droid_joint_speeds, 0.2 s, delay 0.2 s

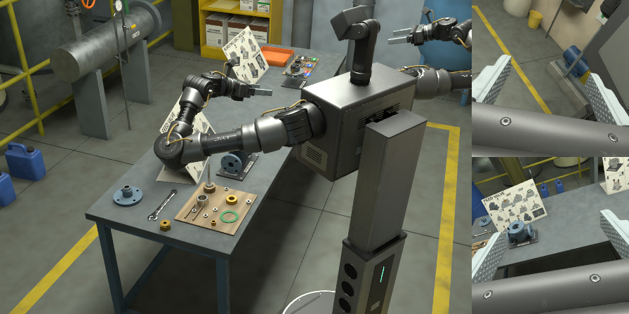R joints 91 125 -63 123 -35 38 -82, 333 -520 1393, 82 49 -29, 50 -87 -4, 110. L joints 62 54 -36 128 -50 40 -84, 377 132 1324, -23 -94 -26, -96 18 20, 88. Torso joints 870. Base. Camera -902 1165 2118, 68 -48 -55, -58 -81 0

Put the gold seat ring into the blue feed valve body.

[0.00, 0.00, 0.00, 0.00, 0.00, 0.00, 0.00, 0.00, -0.08, 0.12, -0.23, 0.24, -0.37, -0.81, 0.33, 0.34, 0.000, 0.000, 0.000, 0.00]
